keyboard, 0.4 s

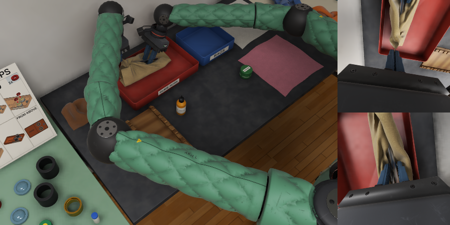R -90 1054 1046, -35 90 -24, -65 -6 75, 22. L -194 960 958, 0 100 0, 63 0 -78, 2. Base. Camera 1091, 0 81 59, 100 0 0

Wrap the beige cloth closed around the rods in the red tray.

R> f1
